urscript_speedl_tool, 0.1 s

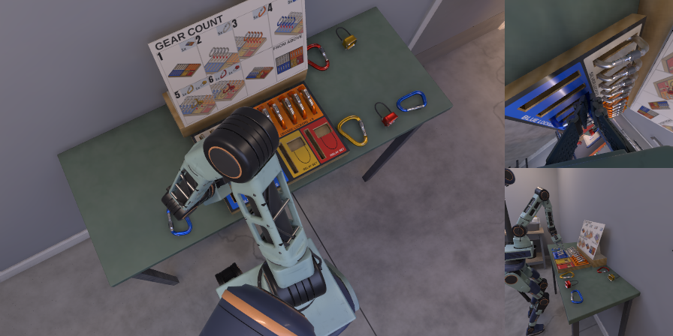R -43 1083 374, 45 70 56, -42 -40 82, 8. Base. Camera 1143, 0 95 32, 100 0 0

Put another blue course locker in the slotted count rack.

speedl(in_tool([0.000, 0.000, 0.000, 0.00, 0.00, 0.00]), a=5)
rq_move(220)
set_base([0.000, 0.000, 0.00])
